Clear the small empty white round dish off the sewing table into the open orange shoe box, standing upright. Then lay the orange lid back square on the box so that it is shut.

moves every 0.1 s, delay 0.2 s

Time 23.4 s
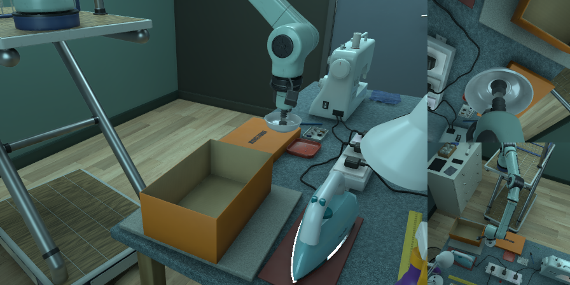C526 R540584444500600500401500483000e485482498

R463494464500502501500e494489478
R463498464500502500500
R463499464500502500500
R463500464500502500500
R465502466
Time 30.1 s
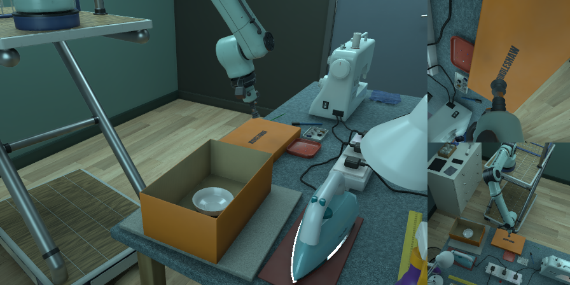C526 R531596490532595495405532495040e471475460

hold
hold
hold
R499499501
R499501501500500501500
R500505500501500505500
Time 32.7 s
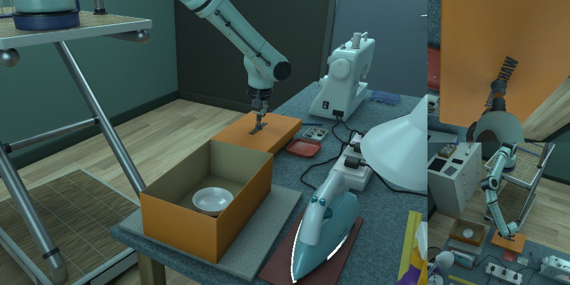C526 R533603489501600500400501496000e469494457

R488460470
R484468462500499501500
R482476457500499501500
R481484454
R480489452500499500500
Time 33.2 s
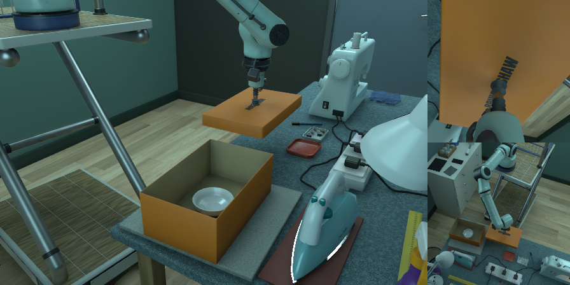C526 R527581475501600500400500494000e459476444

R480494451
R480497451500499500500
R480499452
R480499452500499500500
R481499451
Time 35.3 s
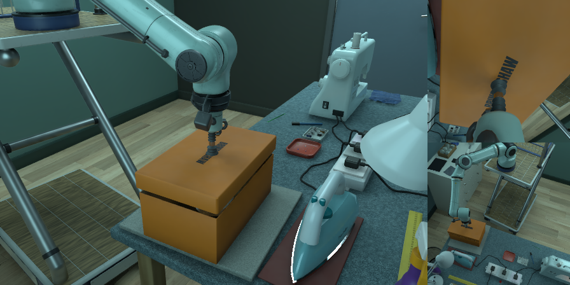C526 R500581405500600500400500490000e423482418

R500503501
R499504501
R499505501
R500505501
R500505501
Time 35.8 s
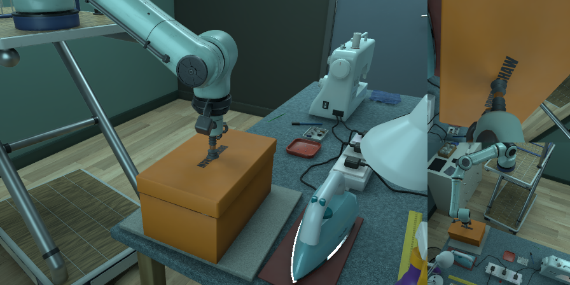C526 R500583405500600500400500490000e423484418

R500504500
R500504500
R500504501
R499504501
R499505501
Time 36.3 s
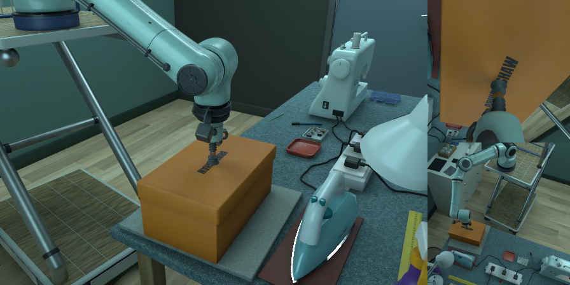C526 R500587405500600500400500490000e424486418

R500505501
R500504501
R500504501
R500504500
R500504500
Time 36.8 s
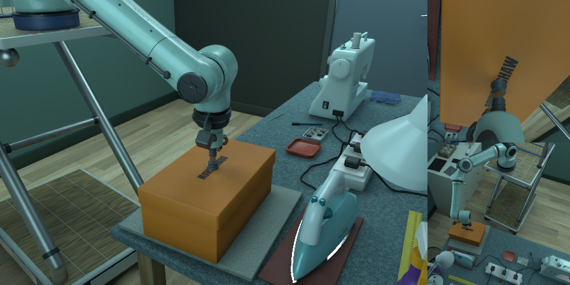C526 R500590405500600500400500490000e424489419

R499504501
R499506501
R499508501
R500499500
hold
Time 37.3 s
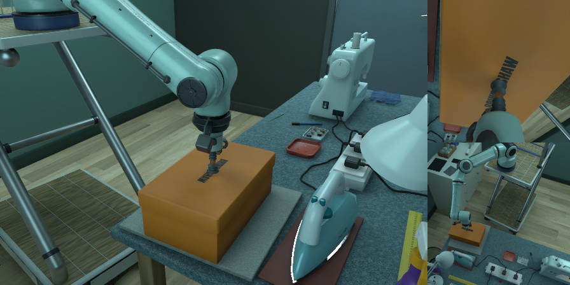C526 R500591405501600500400501490000e425490419

hold
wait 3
R499499502500500500530
R499500502
R500499501
R500497501
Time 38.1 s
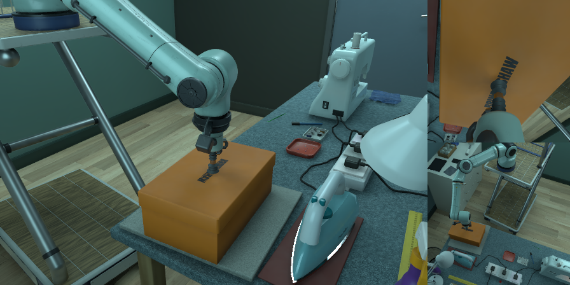C526 R500591405500600500400500490000e425490419

R500492501
R499488501499500500500
R499481500496500496500
R499476501492500492500
R498473502490500489500
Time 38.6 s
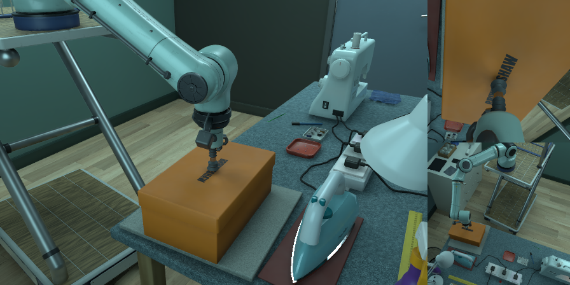C526 R500589405500600500400500490040e424488418

R498474503489500488500
R496474504488500488500
R495475506488500487500
R494475507488500487500
R492476508488500488500
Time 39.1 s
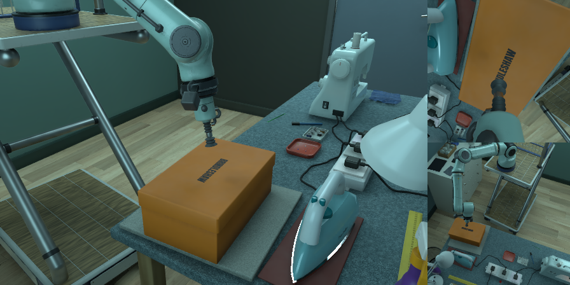C526 R499576406520596481402518488040e419468419

R491477509489500488500
R491478508489500489500
R493482507491501491500
R496486505493501493500
R499492502496500496500
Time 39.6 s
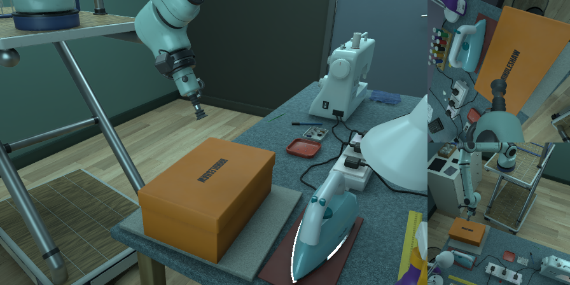C526 R495563410542582462409537481040e421447426

R500497501
hold
hold
hold
hold
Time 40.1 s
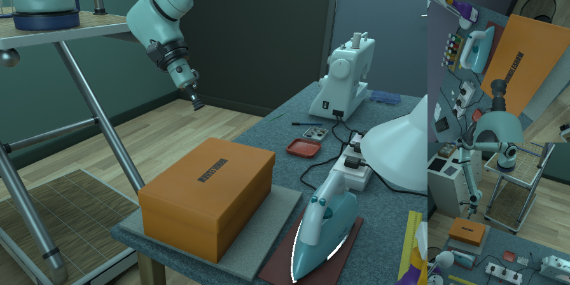C526 R494560411547577456412542479040e417447425

hold
R499499501
hold
hold
hold
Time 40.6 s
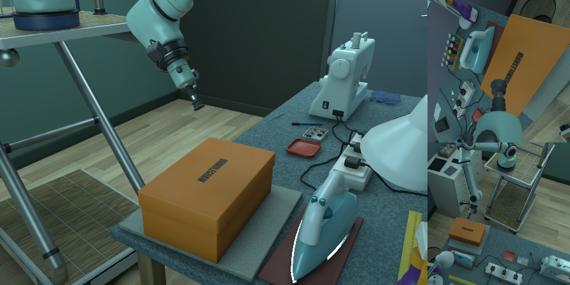C526 R494560411547577456412542479040e417447425

done
